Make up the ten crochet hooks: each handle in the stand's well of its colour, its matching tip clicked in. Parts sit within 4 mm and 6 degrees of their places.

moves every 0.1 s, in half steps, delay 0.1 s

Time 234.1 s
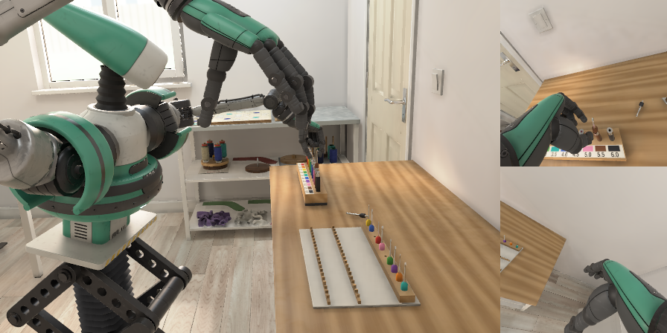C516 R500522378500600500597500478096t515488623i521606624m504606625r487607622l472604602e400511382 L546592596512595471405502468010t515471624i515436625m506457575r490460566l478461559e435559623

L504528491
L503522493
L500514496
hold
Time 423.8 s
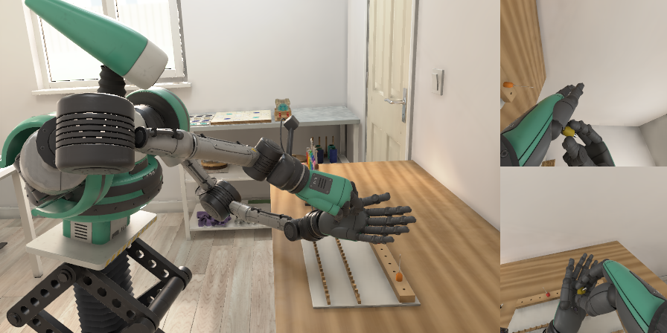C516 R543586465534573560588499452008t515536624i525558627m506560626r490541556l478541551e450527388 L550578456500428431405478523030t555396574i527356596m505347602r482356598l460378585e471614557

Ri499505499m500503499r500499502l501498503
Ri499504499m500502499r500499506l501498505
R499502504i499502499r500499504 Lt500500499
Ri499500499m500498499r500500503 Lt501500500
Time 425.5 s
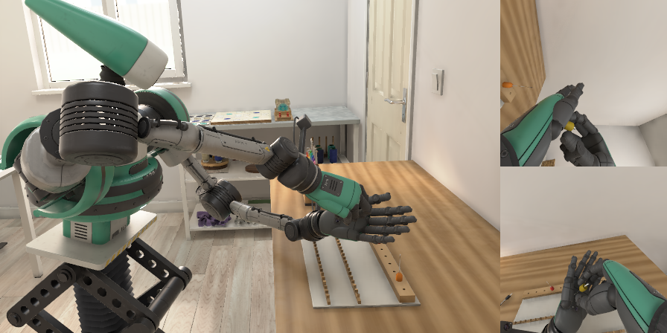C516 R545587465523573565591507460015t516537624i524568625m506566625r490540566l479539560e450524390 L550578456499428431405479524029t555396574i527356596m505347602r482356598l460378585e472613556

R499496497t500503500 Lt499500500
R498492495t500503500
R498492495t500501500i500499500 Lt501500500
R498492495t501506498i500495499m500496499r500500499l500500499
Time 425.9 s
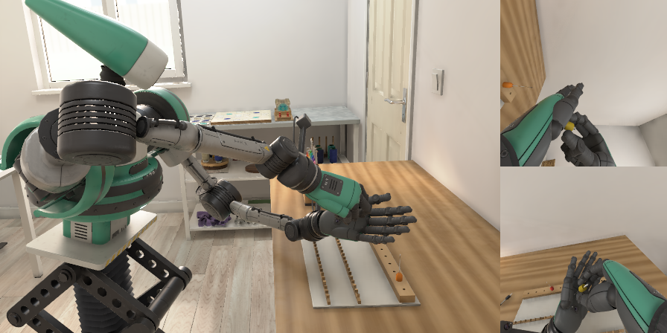C516 R545586465523573565591507460011t515541624i524568625m506566625r490540566l479539560e450524390 L550578456499428431405479524029t555396574i527356596m505347602r482356598l460378585e472613557

R499492493t502515493i499490498m500491497r500500497l500500498 Lt499500500
R499492493t503524487i498486495m499487494l501500497 Lt499500500
R498494495t502517491i498491497m500491496r500500497
Rt502518492i498490497m500491496r500500497l501501497 Lt501500500
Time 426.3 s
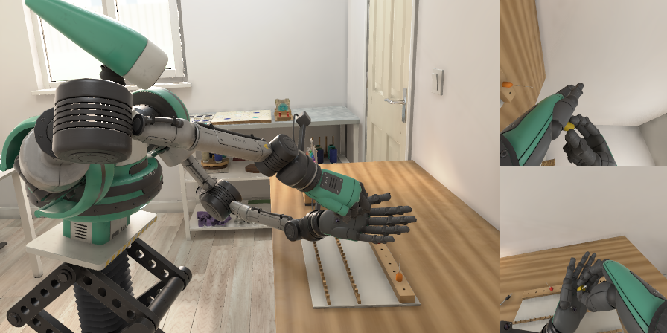C516 R544585464522573565591508460004t516545623i524564625m506563625r490540564l479539558e449523389 L550578456499428431405479524029t555396574i527356596m505347602r482356598l460378585e472613556

Rt503520490i498489496m500490496
Rt503523488i498487496m500489495r500500497l500500498 Lt501500500
Rr500500497l500500498
Rm500488495l500500498 Lt499500500
Rr500501497l500501498
hold
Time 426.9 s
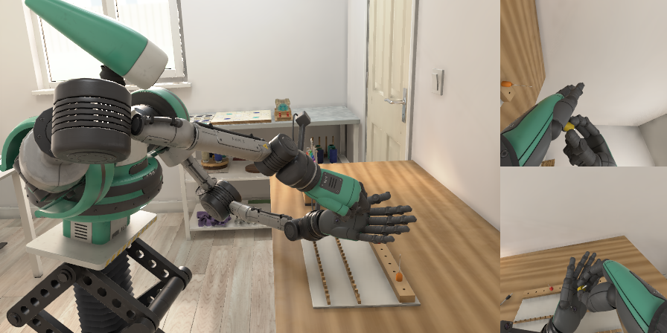C516 R544585463522573565591508460003t515546622i524564625m506563624r490540559l479540553e449523389 L549578456499428431405479524029t555396574i527356596m505347602r482356598l460378585e472614556

Lt499499500
R498494495r500501499l500501499
R497490492
R497488490 Lt500500501
R498486488r499501499l500501499 Lt501501501
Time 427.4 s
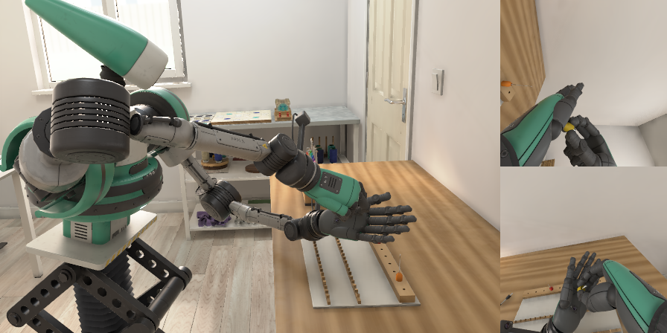C516 R544584463522573565591508460003t516545622i524564625m506563624r490542557l478541552e448523389 L549578455499428431405479524029t555396574i527356596m505347602r482356598l460378585e471614556

R498486488
R498484488
hold
Lt499499499
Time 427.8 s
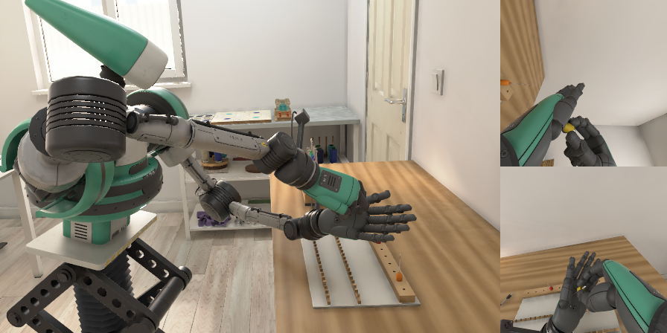C516 R543584462522573565591508460003t516545622i524564625m506563625r490542556l478542551e447523389 L549577455499427431405479524030t556397575i527356596m505347602r482356598l460378585e471614555

hold
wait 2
Rt504529483i497482493m499484492r500501500
R502488490t504531481i497481492m499483491
R499484487t504531481i497480492
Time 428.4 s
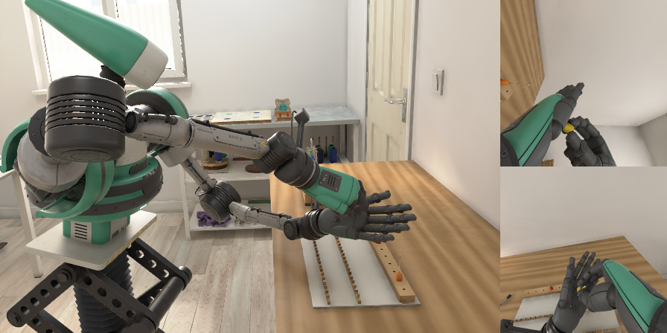C516 R543583462522573565592508461002t516546622i524564625m505561624r490543556l478542551e447522389 L549577455499427431405479523029t556396574i527356596m505347602r482356598l460378585e471614555

R497478481i497479492m500487494 Lt500501500
R494480483500500500500t503519487i498485494m500495498
R494486487t504518488 Lt500501500
R497488490t499482508i500504502m501512508r500497510l501497509 Lt501500500
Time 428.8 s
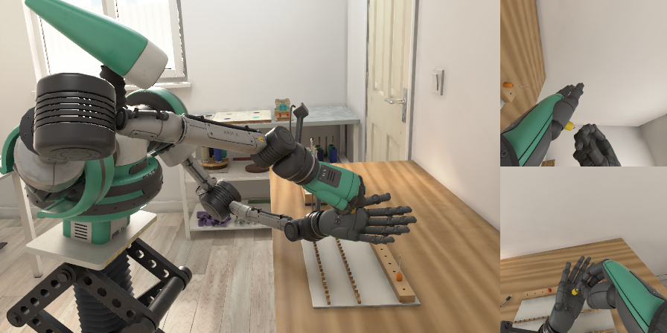C516 R543580459522573565591508460000t516560616i524558623m505547617r490543556l478542551e444521387 L550578456499428431405478523030t555396574i527356596m505347602r482356598l460378585e472614556

R499492493t499483508i499501502m501509508 Lt499499500
R500494496m501508508 Lt499499500
Ri499496500m501504505 Lt499500500
Rt498493503i500495500m501499502
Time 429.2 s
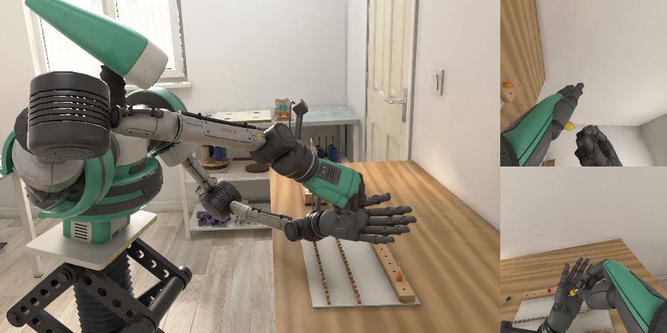C516 R542578458522573565591508460000t517548622i524560625m506553624r490540566l479539559e443521387 L550578456499428431405479524029t555396574i527356596m505347602r482356598l460378585e472613557

Ri500496500
Ri500495500m500497500
Rt499497500i500498500m500502500
R505502498503496503500t499491500i500504500m500508500
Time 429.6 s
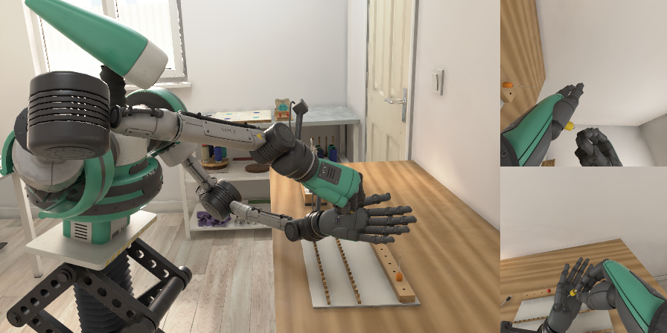C516 R542578458522573565591508460000t516543625i524555625m506552625r490540566l479539560e443521387 L550578456499428431405479524030t555396574i527356596m505347602r482356598l460378585e472613557

R515506495507490509500t499487500i500510500m500513500
R523508492508486512500i500510500
R525508493509486510500t500493500
R516506498508490507500
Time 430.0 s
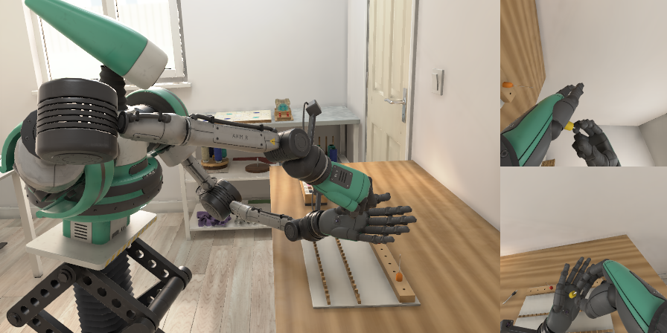C516 R546579457513571570593515467018t515531625i524563625m506564625r490540566l479539560e445523387 L550578456499428431405479524030t555396574i527356596m505347602r482356598l460378585e472613556

R506506502
R500506511
R498512516
R499516519
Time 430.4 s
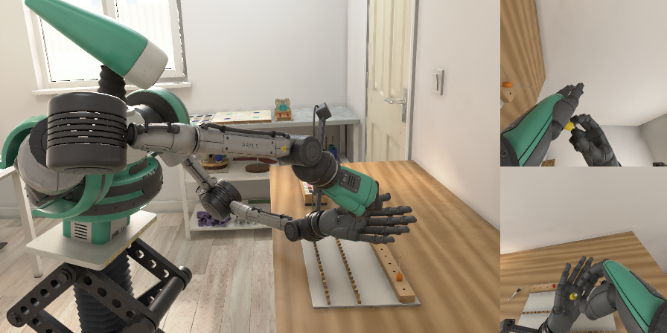C516 R547581458509569572594518471021t515529624i524565625m506565625r490540566l479539560e448527387 L550578456499428431405479524030t555396574i527356596m505347602r482356598l460378585e472613556

R501518520
R501516520
R499516519
R500512515
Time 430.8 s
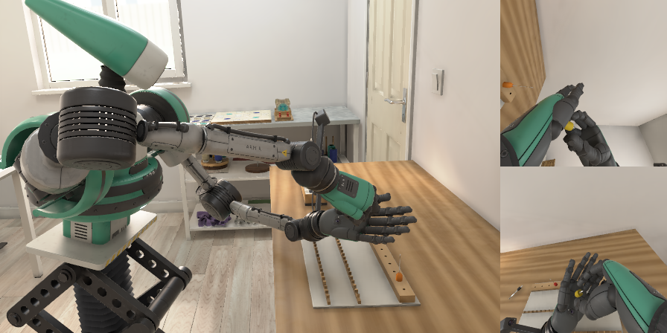C516 R547585462509569572594518471021t515529624i524565625m506565625r490540566l479539560e450526389 L550578456499428431405479524030t555396574i527356596m505347602r482356598l460378585e472613556

R499510513
R499508508
R500504506
hold
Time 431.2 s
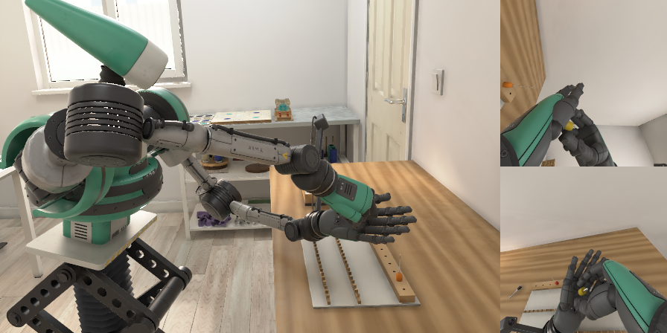C516 R547587464509569572594518471021t515529624i524565625m506565625r490540566l479539560e452525391 L550578456499428431405479524030t555396574i527356596m505347602r482356598l460378585e472613556

hold
R500500500
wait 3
Rt500505500i500496500m500496500
Rt500506500i500495500m500495500
Rt500506500i500495500m500495500
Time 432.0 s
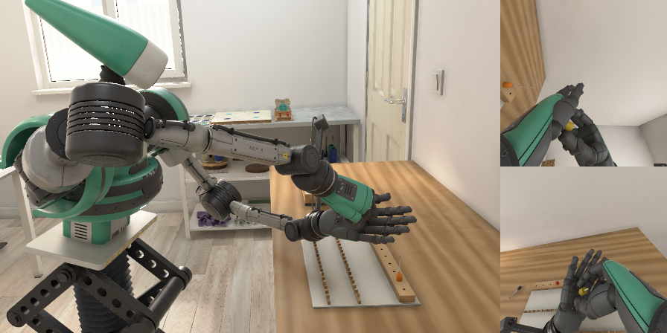C516 R547587465509569572594518471017t515531625i524563625m506563626r490540566l479539560e452525391 L550578456499428431405479524030t555396574i527356596m505347602r482356598l460378585e472613557

Rt500505500i500495500m500494500
Rt500505500i500495500m500494500
Rt500505500i500495500m500494500
Rt500500499i500494500m500500499
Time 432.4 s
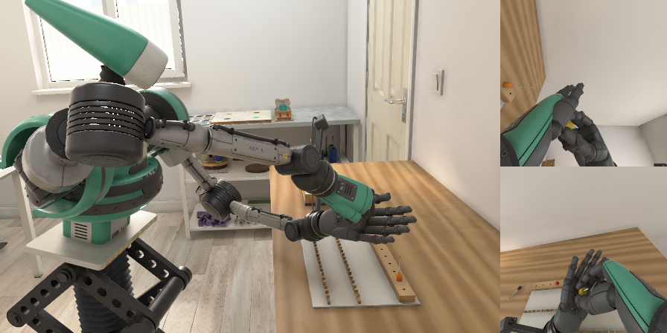C516 R547587465509569572594518471006t515536625i524557626m507557626r490540566l479539560e452525391 L550578456499428431405479524030t555396574i527356596m505347602r482356598l460378585e472613557

Rt501511496i499495498m499494497l500500499
Rt503526489i497489495m499488493r500500497l500500498
Rt504534484i496487493m499483491l501500497
Rt503527488i497488494m499487493r500500497
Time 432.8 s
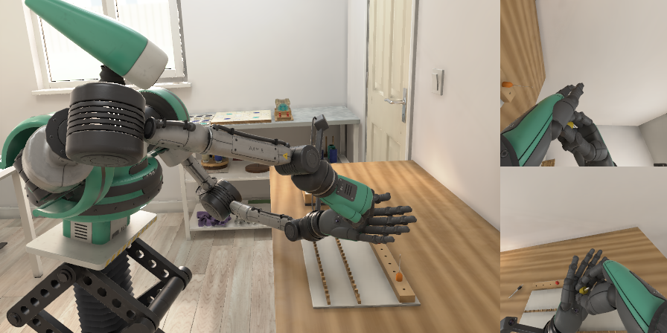C516 R547587465509569572594518471000t515540623i524555625m506554625r490540564l478539558e452525391 L550578456499428431405479524030t555396574i527356596m505347602r482356598l460378585e472613556

Rt504526486i497486493m500488493r500500497l501501497
Rt505527485i497484493m502489494
Rt505529483i496483492m501488493r500500497l500500498
Rr500501497l500500498
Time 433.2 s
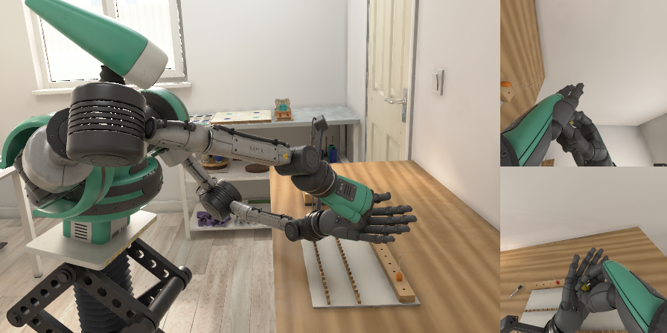C516 R547588465509569572594518471000t516548621i526552624m504547621r490540561l479540555e452525391 L550578456499427431405479524030t555396574i527356596m505347602r482356598l460378585e472613556

Ri494487494l500500498
Rt502509495i496495499m500498500r500501497l500501498
Rt501503499i497498500m500501501r500501498
Rt501499502i497499500m500502503r500501499l500501499
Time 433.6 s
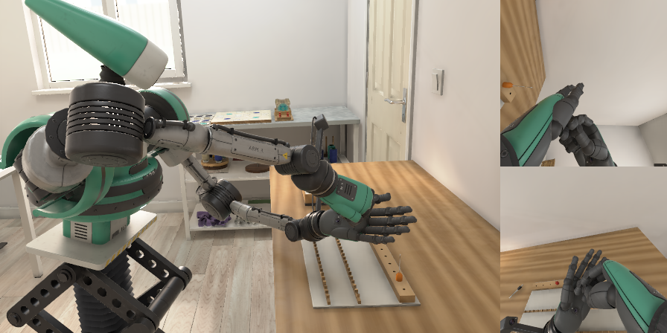C516 R547587465509569572594518471000t517562614i524546622m505540618r490541558l478540553e452525391 L550578456499428431405479524030t555396574i527356596m505347602r482356598l460378585e472613557

R498498499t500497502m500504503r500501500
R494494498t500488505i500503500m501509504r500500502l501500502
R490488492t500475508i501511502m501518506r500499506l501498506
R489482485t499468509i502516502m501523506r500499505l500499504
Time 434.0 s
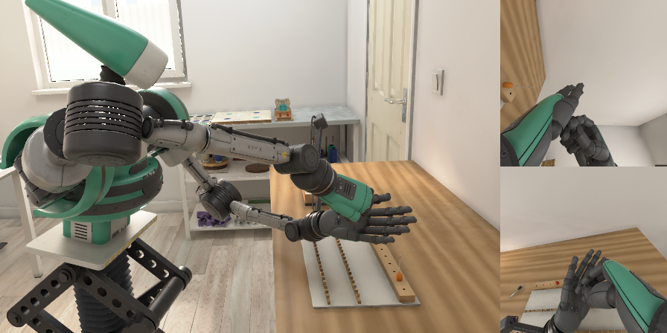C516 R546586464509569572594518471000t516562615i523548623m505541618r490542558l479541553e452525391 L550578456499428431405479524030t555396574i527356596m505347602r482356598l460378585e472613557

R491476479t498467511i503516502m501524507
R494476476t498467512i503516503r500500502l500500502
R499476476t497467511i504516504m500522509r500500502l501499503
R504482478r500500502
